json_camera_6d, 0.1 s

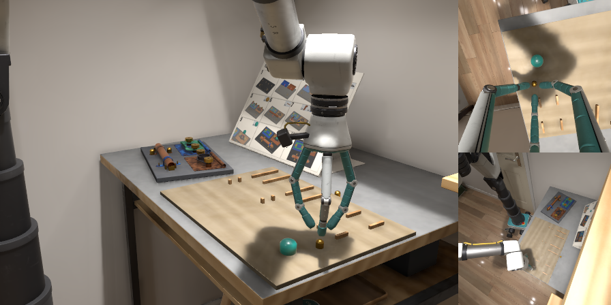R 164 129 778, 0 95 30, 15 -30 94, 25, tips 0 -19 199, 16 9 199, -16 9 200. Base. Camera 406, -1 -96 -29
{"arm": {"position": [0.164, 0.129, 0.778], "rotation": [-0.989, -0.040, 0.143, 0.148, -0.295, 0.944], "gripper": 0.025, "thumb": [0.000, -0.019, 0.199], "index": [0.016, 0.009, 0.199], "middle": [-0.016, 0.009, 0.200]}, "base": [0.000, 0.000, 0.000]}

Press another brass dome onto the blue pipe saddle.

{"arm": {"position": [0.164, 0.135, 0.780], "rotation": [-0.989, -0.040, 0.143, 0.148, -0.287, 0.946], "gripper": 0.024, "thumb": [0.000, -0.018, 0.199], "index": [0.016, 0.009, 0.199], "middle": [-0.016, 0.010, 0.200]}, "base": [0.000, 0.000, 0.000]}
